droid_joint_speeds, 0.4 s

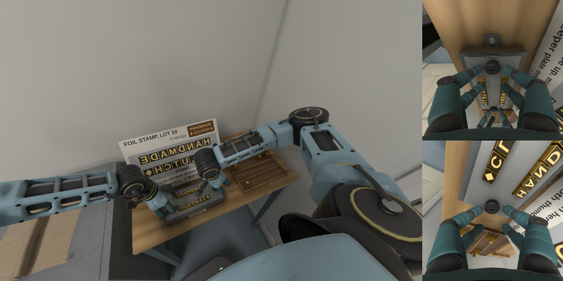R joints 80 50 -105 126 62 -90 58, 372 -203 909, 11 -26 -96, 92 38 0, 33, tips 18 -24 131, 19 25 131, -19 24 131, -19 -24 131. L joints 99 22 -122 108 -86 44 73, 384 -4 907, -3 -28 -96, 99 -13 1, 33, tips 19 24 131, 19 -25 131, -19 -24 131, -19 24 131. Torso joints 756. Base. Head -28 45. Camera 126 -39 1459, 62 -34 -71, -48 -88 0

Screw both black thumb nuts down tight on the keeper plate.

[0.15, 0.29, -0.25, 0.21, -0.31, 0.58, -1.71, 0.81, 0.000, 0.015, 0.000, 0.000, -0.013, 0.000, 0.000, -0.013, 0.000, 0.000, 0.009, 0.000, -0.02, -0.11, 0.02, 0.16, -0.80, 0.33, 2.48, 0.80, 0.000, -0.013, 0.002, 0.000, 0.013, 0.001, 0.000, 0.009, 0.000, 0.000, -0.013, 0.000, 0.001, 0.000, 0.000, 0.000, 0.00, 0.00]
